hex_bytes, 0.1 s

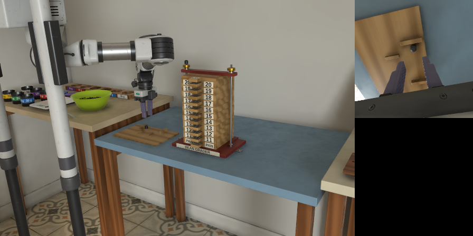R -159 453 1514, -1 100 -2, 56 2 83, 32. Base. Camera 535, -1 30 95, 100 4 0

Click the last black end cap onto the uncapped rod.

81D802863800800800B58800800800
